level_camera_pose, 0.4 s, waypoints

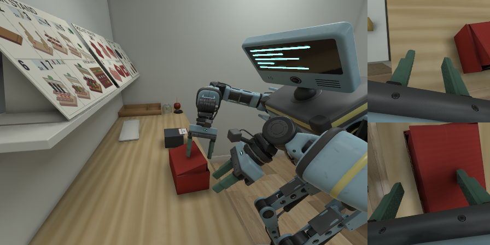R 59 371 593, -17 91 -38, -94 -26 -21, 85. L 91 318 371, -66 74 11, 16 0 99, 44. Base. Camera 478, -1 35 93, 100 1 0
R515593398483591462406474479085 L523579343434574511516500599044 B500500500

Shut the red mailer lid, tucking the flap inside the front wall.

R516599398488592463405479479085
